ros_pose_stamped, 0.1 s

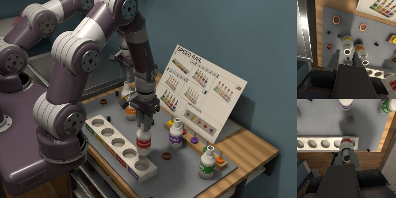R 388 -127 1059, 0 -1 -100, 19 -98 1, 24. L 554 216 1029, -1 1 -100, 5 -100 -1, 43. Base. Camera -188 -831 1806, 53 63 -57, 78 -62 4
right_pose: {position: {x: 0.3878, y: -0.1272, z: 1.0591}, orientation: {x: 0.996, y: 0.094, z: 0.001, w: 0.004}}
right_gripper: {position: 0.0236}
left_pose: {position: {x: 0.5540, y: 0.2161, z: 1.0294}, orientation: {x: -1.000, y: -0.026, z: 0.005, w: 0.003}}
left_gripper: {position: 0.0426}
base: {forward: 0.0000, left: 0.0000, turn_left: 0.000}

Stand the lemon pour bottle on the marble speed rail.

right_pose: {position: {x: 0.3758, y: -0.0843, z: 1.0544}, orientation: {x: 0.987, y: 0.159, z: 0.002, w: 0.000}}
right_gripper: {position: 0.0005}
left_pose: {position: {x: 0.5538, y: 0.2162, z: 1.0294}, orientation: {x: -1.000, y: -0.026, z: 0.004, w: 0.003}}
base: {forward: 0.0001, left: 0.0001, turn_left: 0.000}
